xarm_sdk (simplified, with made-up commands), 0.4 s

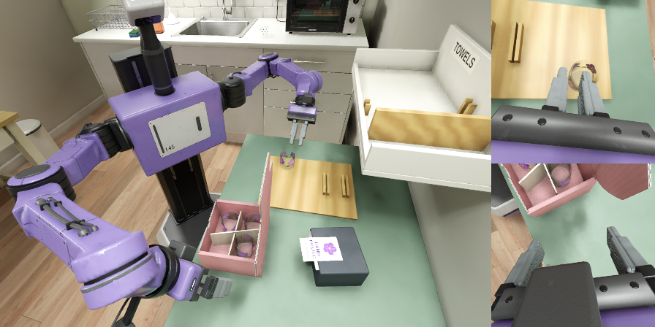R 615 -178 949, -9 42 -90, 87 47 14, 94. L 366 309 879, 40 -58 -71, -82 -57 0, 20. Base. Camera 838 -204 1418, -62 39 -68, 58 82 -6
right.set_servo_cartesian([615.0, -178.2, 948.6, 171.4, -23.9, 122.1])
right.set_gripper_position(850)
left.set_servo_cartesian([366.1, 309.4, 879.0, -179.7, -45.1, -55.7])
left.set_gripper_position(178)
base.move(0.0, 0.0, 0.0)

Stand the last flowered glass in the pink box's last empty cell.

right.set_servo_cartesian([604.0, -165.6, 943.7, 175.1, -21.7, 113.6])
right.set_gripper_position(488)
left.set_servo_cartesian([372.8, 299.2, 864.7, -179.8, -44.9, -55.9])
